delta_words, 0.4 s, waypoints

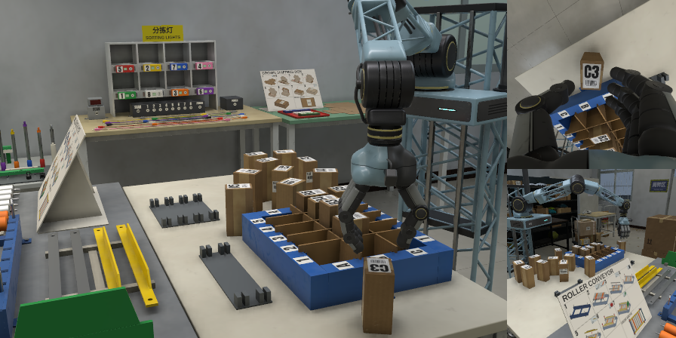R 227 367 928, 0 100 1, -99 0 15, 59, tips 0 -43 176, 30 40 178, 0 40 178, -30 40 178. Camera 548, 0 25 97, 100 2 0

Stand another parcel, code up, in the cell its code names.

R down 52 away 3 tipnear 1 close 1t500501500i500499500m500500500r500499500
